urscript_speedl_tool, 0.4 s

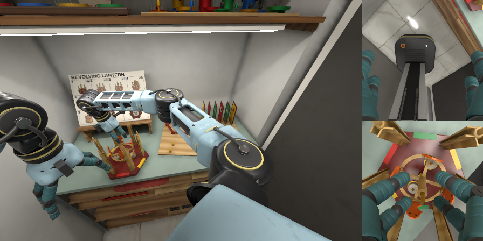R -303 469 448, 14 98 13, 72 -2 -69, 29, tips 18 -22 131, 19 23 131, -19 23 131, -19 -23 131. L -263 342 158, 0 100 0, 50 0 86, 112, tips 19 66 131, 19 -66 131, -19 -66 131, -19 66 131. Base. Head -60 39. Camera 1456, 0 63 77, 100 0 0

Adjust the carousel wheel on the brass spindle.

speedl(in_tool([-0.002, -0.003, 0.027, 0.03, 0.02, -0.04]), a=5) # right
rq_move(190) # right
set_thumb([0.000, 0.000, 0.000]) # right
set_index([0.000, 0.000, 0.000]) # right
set_middle([0.000, 0.000, 0.000]) # right
set_ring([0.000, 0.000, 0.000]) # right
speedl(in_tool([0.000, 0.000, 0.000, 0.00, 0.00, 0.00]), a=5) # left
rq_move(0) # left
set_thumb([0.000, 0.000, 0.000]) # left
set_index([0.000, 0.000, 0.000]) # left
set_middle([0.000, 0.000, 0.000]) # left
set_ring([0.000, 0.000, 0.000]) # left
set_base([0.000, 0.000, 0.000])
set_head([0.00, 0.00])
